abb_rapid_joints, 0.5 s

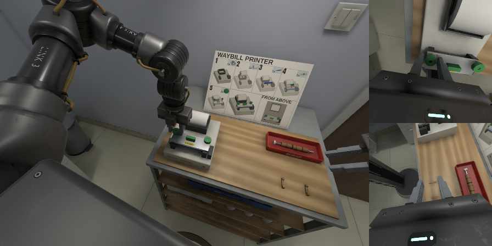R joints 103 57 -108 103 -48 38 -128, 498 -247 200, -9 70 -71, 99 13 0, 36. L joints 110 33 -118 120 -67 6 0, 456 233 124, 0 0 -100, 9 -100 0, 34. Torso joints 733. Base. Camera 121 34 607, 60 29 -75, 44 -90 0
T_ROB_R: MoveAbsJ [103.3,56.8,-108.1,103.5,-47.6,38.2,-128.1], vmax, fine, tool0;
T_ROB_R: g_MoveTo 35.8;
T_ROB_L: MoveAbsJ [109.8,32.5,-118.5,120.5,-66.8,5.5,0.0], vmax, fine, tool0;
T_ROB_L: g_MoveTo 34.1;
Set_torso [733.4];
Set_base [0.0,0.0,0.0];

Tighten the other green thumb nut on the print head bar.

T_ROB_R: MoveAbsJ [103.4,56.9,-108.0,103.5,-47.7,38.2,-128.0], vmax, fine, tool0;
T_ROB_L: MoveAbsJ [108.5,33.1,-116.0,120.4,-68.9,5.5,64.4], vmax, fine, tool0;
Set_torso [731.9];
